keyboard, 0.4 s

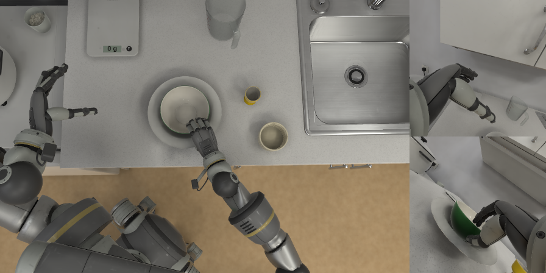R -25 966 168, -26 78 57, -35 -62 70, 26, tips 13 16 104, 19 55 105, 7 54 105, -10 56 102, -23 59 91. L -241 616 184, 63 54 56, 56 18 -81, 81, tips 13 10 103, 18 -89 104, 3 -89 105, -11 -90 102, -24 -88 86. Camera 1946, 1 99 15, 100 -1 0

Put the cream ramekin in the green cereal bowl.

R> d36 r46 s20 k2 e6 j4 z35 thumb 0 -11 0 index -1 14 0 middle -2 16 0 ring 0 15 0 little 1 11 0
